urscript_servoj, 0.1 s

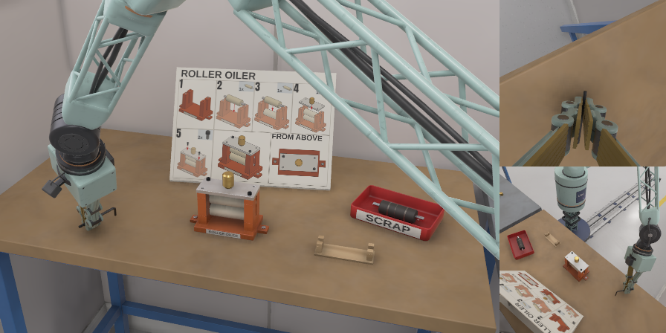R joints 21 54 88 -49 21 -36, 941 -452 33, 27 -39 -88, 79 -43 44, 3. Torso joints 159. Camera 301 475 721, 25 -85 -46, -96 -28 0
servoj([0.3722, 0.9438, 1.5318, -0.8562, 0.3599, -0.6245])
rq_move(250)
set_torso([0.159])

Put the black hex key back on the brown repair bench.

servoj([0.3742, 0.9502, 1.5292, -0.8571, 0.3583, -0.6218])
rq_move(229)
